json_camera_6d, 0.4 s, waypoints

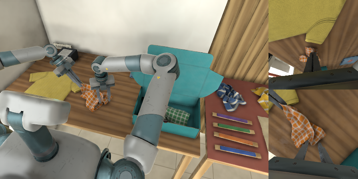R -179 60 1068, -4 71 71, 96 -17 22, 44. L -335 -30 1111, 53 72 45, 35 -67 66, 2. Base. Camera 840, 3 -71 -70
{"right": {"position": [-0.179, 0.060, 1.068], "rotation": [-0.278, -0.687, 0.672, 0.960, -0.171, 0.223], "gripper": 0.044}, "left": {"position": [-0.335, -0.030, 1.111], "rotation": [-0.771, 0.192, 0.607, 0.352, -0.666, 0.658], "gripper": 0.002}, "base": [0.000, 0.000, 0.000]}

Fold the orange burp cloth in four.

{"right": {"position": [-0.180, 0.075, 1.082], "rotation": [-0.280, -0.687, 0.671, 0.959, -0.172, 0.224], "gripper": 0.044}, "left": {"position": [-0.334, -0.030, 1.112], "rotation": [-0.771, 0.193, 0.607, 0.352, -0.666, 0.658], "gripper": 0.000}, "base": [0.000, 0.000, 0.001]}
